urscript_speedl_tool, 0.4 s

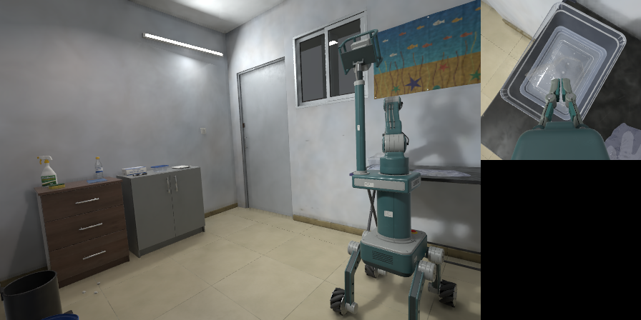R 1205 192 1988, 11 76 64, 99 -1 -16, 2. Base. Camera 1107, -1 9 100, 100 7 0

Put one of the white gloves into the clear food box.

speedl(in_tool([-0.082, -0.026, 0.112, 0.00, -0.21, -0.01]), a=5)
rq_move(237)
set_base([0.000, 0.000, 0.000])
